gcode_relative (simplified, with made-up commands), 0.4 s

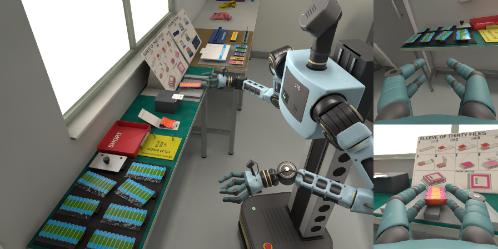R 355 -622 858, 98 -19 8, -19 -98 -1, 36, tips 19 -26 131, 19 26 131, -19 30 132, -19 -30 132. L 422 230 876, 95 -7 -30, -13 -98 -18, 40, tips 19 28 131, 19 -28 131, -19 -28 131, -19 28 131. Base. Camera 606 886 1675, -7 -80 -60, -99 12 -3

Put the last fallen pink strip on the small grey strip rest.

T1 G91 G1 X-0.6 Y-0.6 Z-0.5 A-0.4 B-0.2 C0.0 S36.1
